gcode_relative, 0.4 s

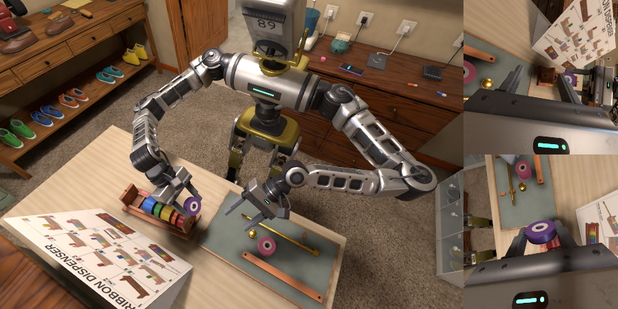R 503 -50 160, 2 58 -81, 100 1 3, 55. L 480 97 182, 65 -45 -61, -1 -81 59, 68. Base. Camera 688 178 799, -53 -27 -81, -47 88 1

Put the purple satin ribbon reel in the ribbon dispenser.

T1 G91 G1 X18.2 Y-98.3 Z-2.3 A-13.3 B-2.4 C1.1 S45.9
T2 G91 G1 X-13.3 Y39.4 Z-34.2 A13.2 B-0.3 C-0.6 S67.7
